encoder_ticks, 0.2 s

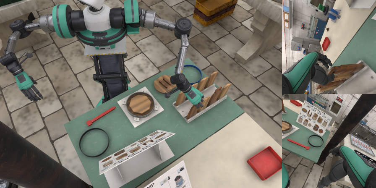R joints -45 72 55 119 98 -67 -9, 371 -369 300, -7 15 -99, 91 42 0, 96, tips 15 -12 123, 21 106 124, 4 106 125, -13 107 122, -28 104 102. L joints 76 74 -87 92 40 -78 47, 476 543 217, -28 41 -87, -86 -50 3, 25, tips 15 -27 125, 24 -67 125, 6 -67 125, -10 -41 66, -21 -39 60. Torso joints 406. Base. Camera 1087 218 1287, -54 0 -84, 6 100 -3
1533,2870,2670,3398,3165,1283,1943,96,15,-12,123,21,106,124,4,106,125,-13,107,122,-28,104,102,2918,2894,1063,3099,2508,1160,2583,25,15,-27,125,24,-67,125,6,-67,125,-10,-41,66,-21,-39,60,406,0,0,2048

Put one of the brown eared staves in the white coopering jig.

1533,2871,2670,3397,3165,1284,1943,96,15,-12,123,21,106,124,4,106,125,-13,107,122,-28,104,102,2890,2886,1053,3087,2493,1187,2609,16,15,-31,125,24,-62,125,6,-62,125,-10,-41,66,-20,-39,60,406,0,0,2048
